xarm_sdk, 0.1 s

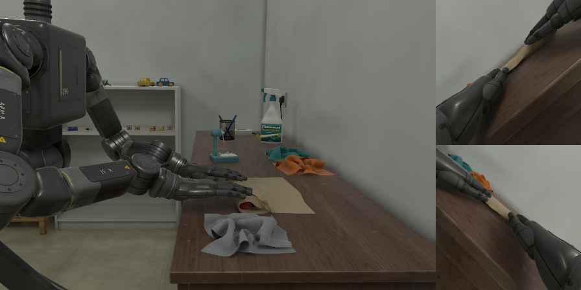R 462 -141 773, 43 13 -89, 86 25 45, 30, tips 56 104 74, 27 143 97, 4 154 102, -18 145 97, -40 123 85. L 471 38 757, 46 -9 -88, -87 18 -47, 30, tips 56 -104 74, 27 -145 94, 4 -154 102, -18 -144 98, -40 -123 86. Base. Camera 429 -964 1108, 5 98 -18, 100 -4 1
right.set_servo_cartesian([462.3, -140.6, 773.2, 153.0, -0.3, 106.2])
right.set_gripper_position(265)
right.move_thumb(55.5, 103.7, 74.0)
right.move_index(26.9, 143.5, 96.9)
right.move_middle(4.2, 153.7, 102.0)
right.move_ring(-17.7, 144.9, 97.3)
right.move_little(-39.6, 122.6, 85.1)
left.set_servo_cartesian([470.9, 38.5, 756.9, -152.2, 0.1, -101.5])
left.set_gripper_position(270)
left.move_thumb(55.5, -103.9, 74.2)
left.move_index(27.1, -145.2, 94.4)
left.move_middle(4.4, -153.6, 101.8)
left.move_ring(-17.5, -144.2, 97.5)
left.move_little(-40.2, -122.7, 85.5)
base.move(0.0, 0.0, 0.0)

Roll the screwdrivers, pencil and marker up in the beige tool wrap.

right.set_servo_cartesian([462.4, -140.6, 773.2, 153.0, -0.3, 106.2])
right.set_gripper_position(267)
right.move_thumb(55.6, 103.7, 73.9)
right.move_index(26.9, 143.6, 96.8)
right.move_middle(4.2, 153.7, 102.1)
right.move_ring(-17.7, 144.7, 97.6)
right.move_little(-39.4, 122.6, 85.3)
left.set_servo_cartesian([470.3, 39.0, 754.4, -152.8, 0.2, -101.5])
left.set_gripper_position(249)
left.move_thumb(55.3, -103.5, 74.3)
left.move_index(26.1, -139.2, 101.3)
left.move_middle(4.4, -153.6, 101.7)
left.move_ring(-17.6, -145.0, 97.5)
left.move_little(-40.2, -122.8, 85.4)
